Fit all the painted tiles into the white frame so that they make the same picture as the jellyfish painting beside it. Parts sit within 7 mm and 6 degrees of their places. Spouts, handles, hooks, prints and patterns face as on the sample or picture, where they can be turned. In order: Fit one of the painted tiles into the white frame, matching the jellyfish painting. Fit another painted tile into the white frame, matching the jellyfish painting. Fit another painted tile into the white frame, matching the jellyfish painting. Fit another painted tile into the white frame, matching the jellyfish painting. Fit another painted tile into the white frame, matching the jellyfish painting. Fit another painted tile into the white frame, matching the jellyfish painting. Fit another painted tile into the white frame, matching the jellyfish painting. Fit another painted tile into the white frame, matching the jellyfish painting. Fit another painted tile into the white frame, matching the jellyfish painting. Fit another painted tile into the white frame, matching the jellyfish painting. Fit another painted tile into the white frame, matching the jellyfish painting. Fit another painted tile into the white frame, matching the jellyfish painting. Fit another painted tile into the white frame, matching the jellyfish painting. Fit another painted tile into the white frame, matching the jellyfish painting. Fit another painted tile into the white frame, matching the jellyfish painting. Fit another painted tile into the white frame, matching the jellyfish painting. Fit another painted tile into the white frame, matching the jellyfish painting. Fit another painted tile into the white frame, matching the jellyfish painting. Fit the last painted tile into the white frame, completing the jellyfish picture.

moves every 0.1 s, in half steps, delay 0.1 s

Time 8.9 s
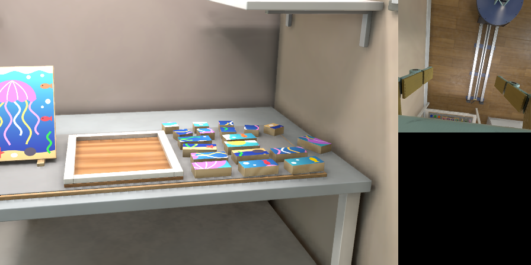C518 R507564253500600500402500478176e494380191

hold
B501500500
B504500500
B509500500
B515500500
B520500500
B524500500
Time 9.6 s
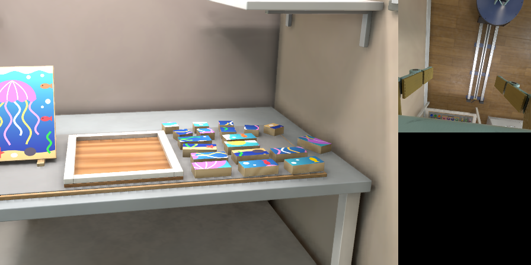C518 R506564256500600500402500478176e493380194

B529500500
B533500500
B538500500
B542500500
B546500499
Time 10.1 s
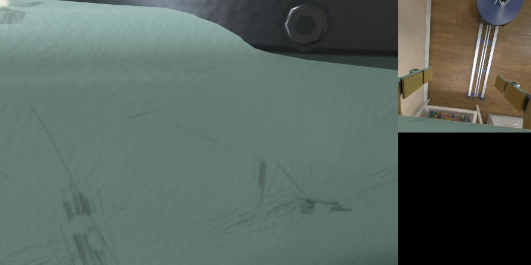C518 R503564271500600500402500478176e490380209

B549500499
B553500500
B556500500
B560500500
B563500499
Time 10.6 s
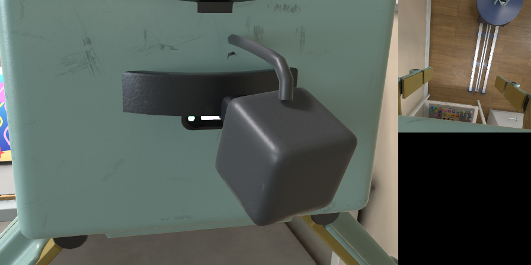C518 R498564297500600500402500479176e485380235

B565500500
B567500500
B569500500
B571500499
B573500499
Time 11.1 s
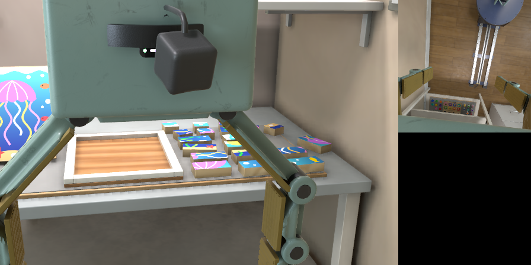C518 R491564330500600500402500479176e477380268

B574501500
B574501500
B575500500
B575500499
B575500499
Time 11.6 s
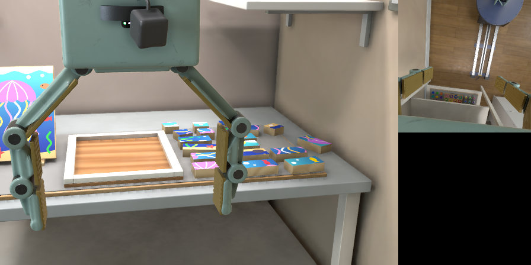C518 R483564367500600500402500479176e469380305

B574500500
B574501500
B573501500
B571500500
B569500499
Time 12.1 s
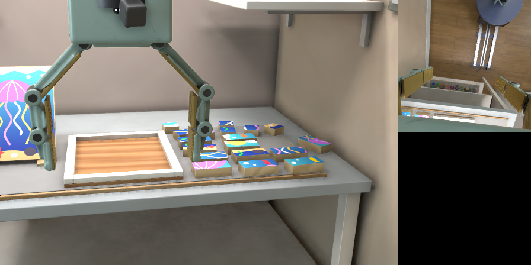C518 R474564404500600500402500479176e461380342

B567500499
B565500500
B562501500
B559501500
B556500500
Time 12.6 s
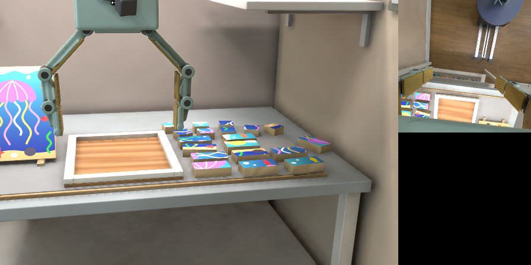C518 R467564438500600500402500479176e454380376

B553500500
B549500499
B545500499
B541501500
B537501500
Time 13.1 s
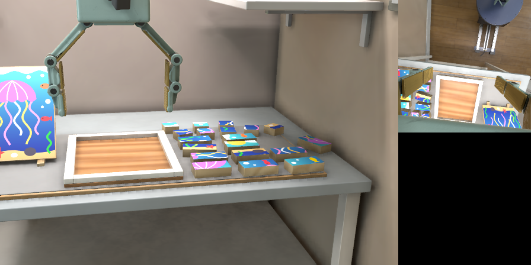C518 R462564464500600500402500479176e449380402

B533500500
B529500500
B524500500
B519500500
B514500500
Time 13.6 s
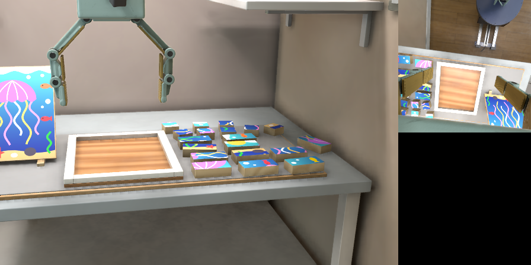C518 R458564480500600500402500479176e445380418

B509500500
hold
hold
hold
hold
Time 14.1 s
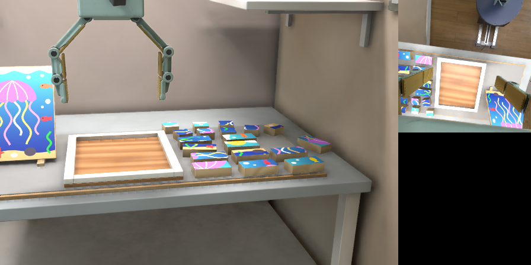C518 R458564484500600500402500479176e444380422

hold
hold
R500508500e500508500
R500522500e500522500
R500540500e501538502
R500552500e500548506
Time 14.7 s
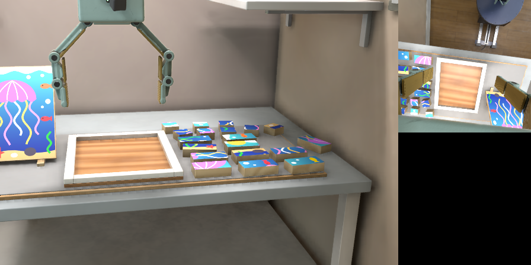C518 R458567484500600500402500479176e444382422

R500552500e500548506
R500546500e501544502
R500542500e500542500
R500538500e498540496
R500524500e498530490
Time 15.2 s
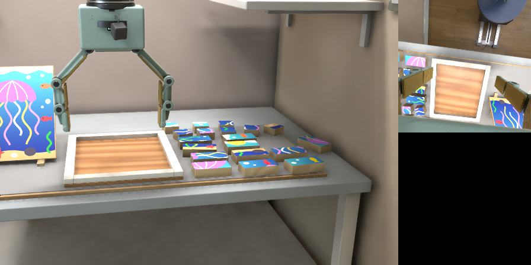C518 R458581484500600500402500479176e444396423

hold
hold
hold
hold
hold
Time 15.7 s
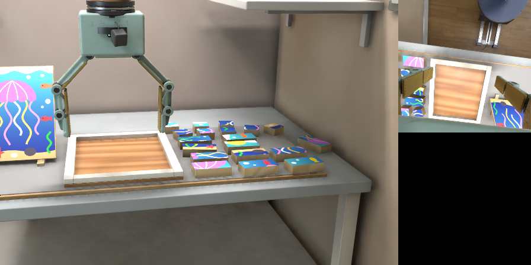C518 R458581484500600500402500479176e444397422

R500494500
R502486499500504500460
R506476500497518499460
R513474499496536500460
R519478499492554501460
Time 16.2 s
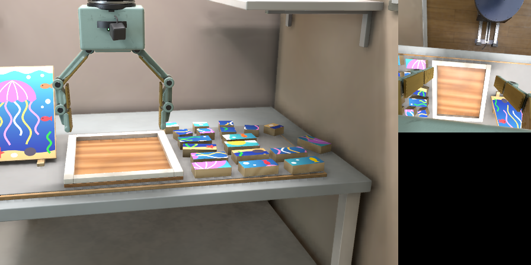C518 R459578484500600499401500488167e444396420

R525486498490564502460
R526492500489570505460
R527494502490570506460
R527496502490570508468
R528498504491570510500
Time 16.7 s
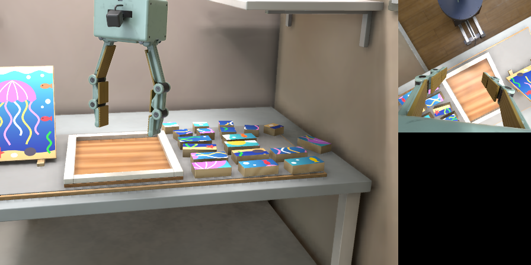C518 R465575484494600492411498546102e449397420

R530500505492572512500
R532500504495572513500
R533500506495570515500
R534500510496570517500
R538504513499570518500
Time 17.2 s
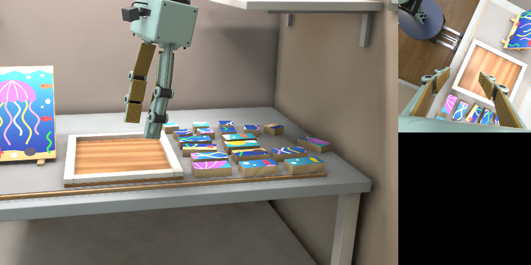C518 R473574485478597495457495590092e462400420

R538504515501570519500
R542504519504568520500
R546508522504568520500
R548510528506568521500
R552510533508568520500
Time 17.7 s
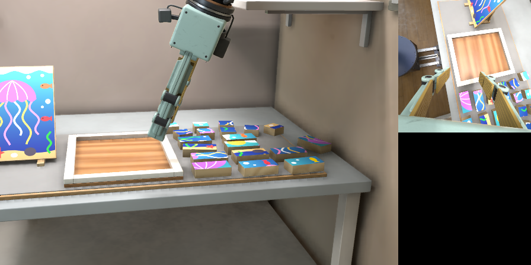C518 R483576490464592513519494598092e477404417

R558510541510566520500
R563512548511564517500
R568516554513564516500
R572518559512562514500
R577520566513558512500
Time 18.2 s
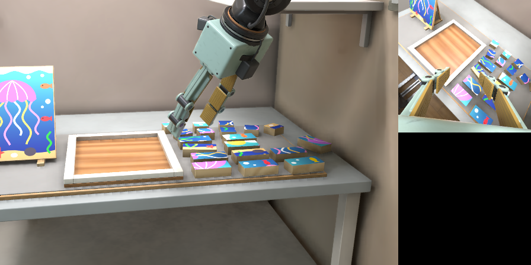C518 R499579502465584541571496570092e490409414

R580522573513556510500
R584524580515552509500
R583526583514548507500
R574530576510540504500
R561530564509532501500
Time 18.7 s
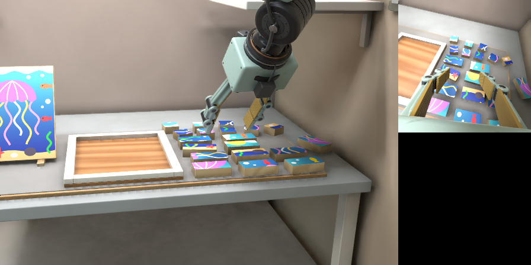C518 R520585521479576561595501531092e499419418

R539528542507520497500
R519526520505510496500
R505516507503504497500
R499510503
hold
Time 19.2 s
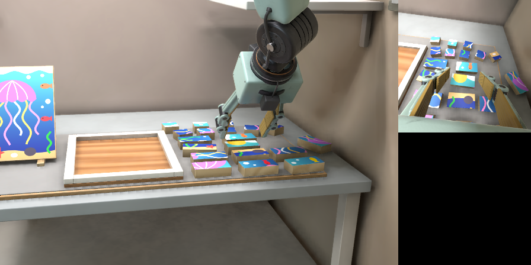C518 R527592528486575565598501520092e502427424

hold
hold
R501494502
R504490500
R514494498
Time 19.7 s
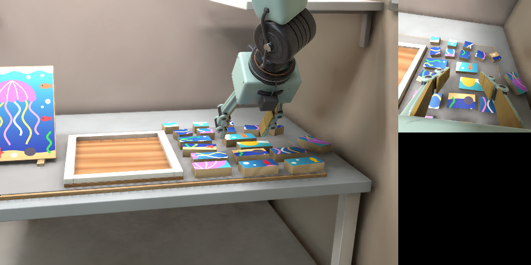C518 R527591528487574566598500519092e502427424

R524504495
R518510497
R508508499
R500506500
hold
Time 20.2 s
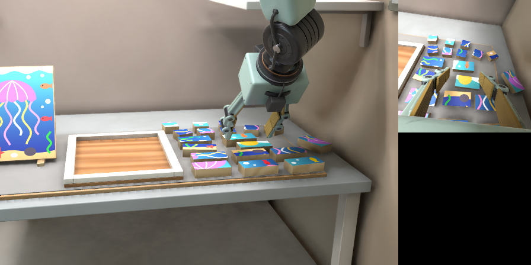C518 R531592528487574565598500520092e504428423

R500500500
hold
hold
R502494499
R504488500
R514492498
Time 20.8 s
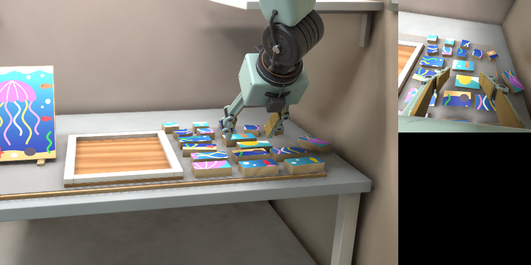C518 R531592528487574566598500520092e504428423

R523502499
R519508499
R508506499
R500504500
R500504500
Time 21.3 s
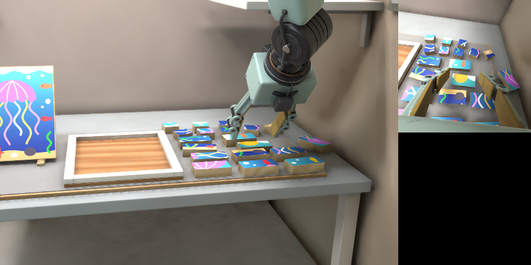C518 R534591527487574565598500520092e506429422

hold
hold
hold
R500504500
R500510500
R500512500
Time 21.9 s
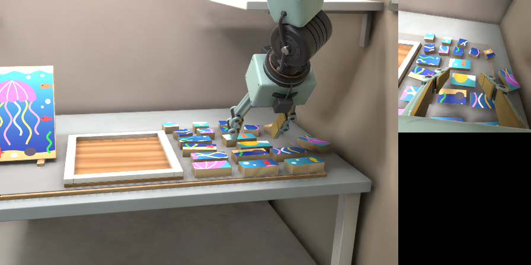C518 R534592527487574565598500520092e506430422

R500512500
R500510500
R500512500
R500512500
R500510500
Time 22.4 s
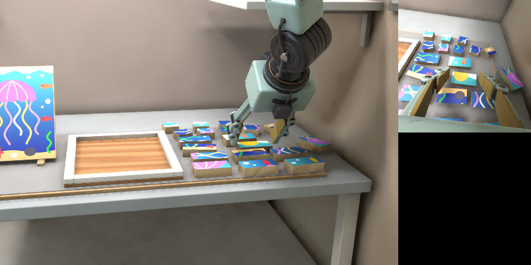C518 R534596527487574565598500520092e507432424

R500506500
hold
hold
R500500500500502500481
hold
R500502500500500500500
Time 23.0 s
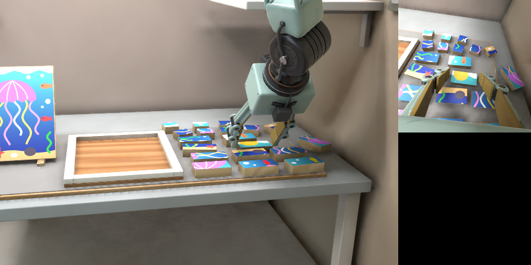C518 R534597527487574566598500519092e507433424

hold
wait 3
R500500500500500500490
hold
hold
hold
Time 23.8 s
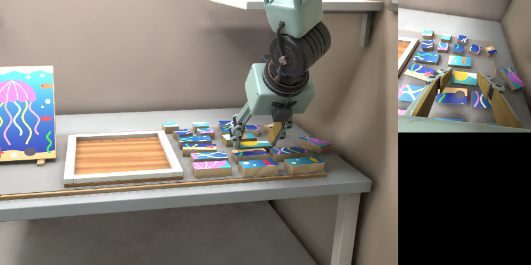C518 R534597527487574566598500519079e507433424

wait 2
R500494500
R500484500
R500468500
R494456500
R470452499
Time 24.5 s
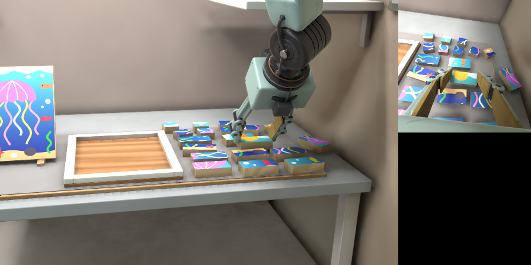C518 R534592527487574566598500519079e506431423

R439458499500500500500
R404466498
R381474499
R367482502500500500500
R366486505
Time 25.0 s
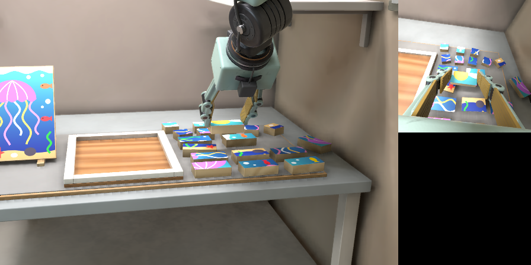C518 R513583527489574566598499518079e493419422

R367490507499496503500
R369490506
R369494508499494503500
R368498511499494503500
R370500510
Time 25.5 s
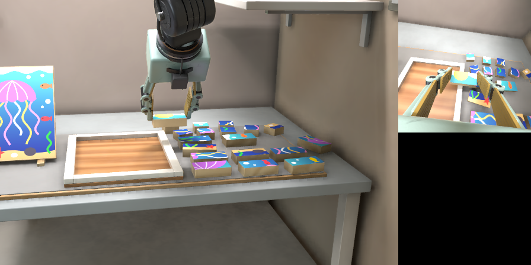C518 R479581529488574566598499519079e472411427

R370502510499496503500
R370506510
R375510510
R389516509
R412520506
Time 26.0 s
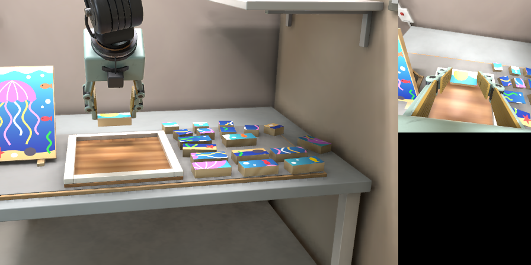C518 R446582532486575565598500521079e450409433

R446526505
R475526502
R494518500
R500510500
hold
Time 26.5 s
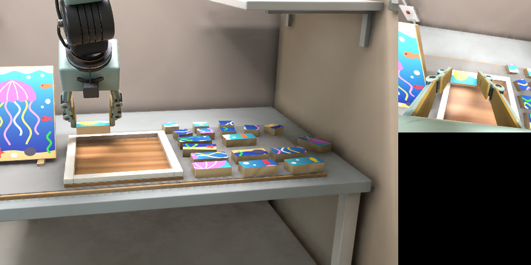C518 R436587532486574565598500521079e441413438

hold
hold
hold
R500504500499500498500
R500508500
R500512500
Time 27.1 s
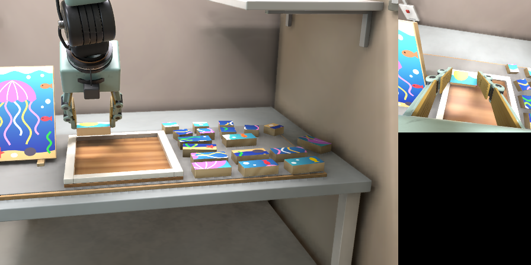C518 R436588532486575565598500522079e442414438

R500512500
R500510500
R500510500
R498510501
R495510504
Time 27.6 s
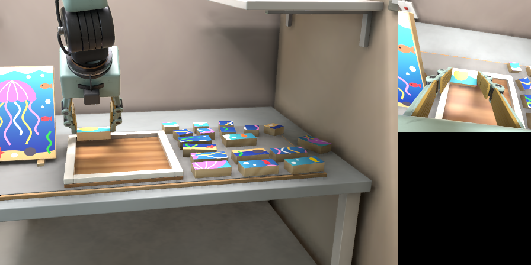C518 R436591532486575565598500521079e442416440

R495510504
R496512502
R498512501
R500512500500500500510
R500508500500500500506
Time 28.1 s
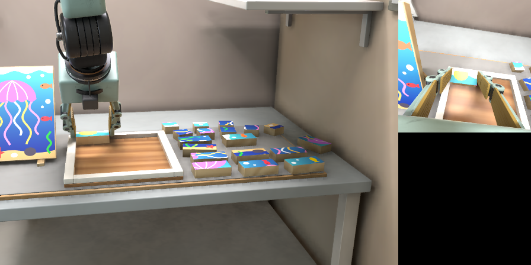C518 R435594533486575565598500521079e441418442

hold
hold
hold
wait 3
R500492500
R502484499
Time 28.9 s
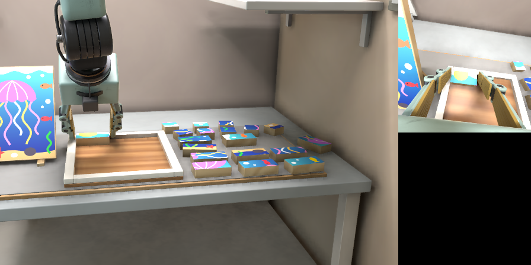C518 R435595533486575565598500521085e441419443

R505470502498496501500
R509462507496490500466
R515466511493484499500
R519476514492480497500
R523488514492480497500
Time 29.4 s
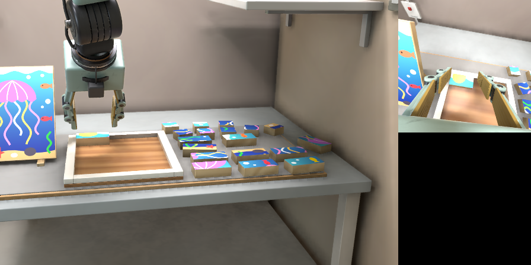C518 R437588534483576562596500527078e443414438

R523490514493480499500
R521490513493480499500
R521492513492480497500
R521494513492480497500
R521496515492480497500
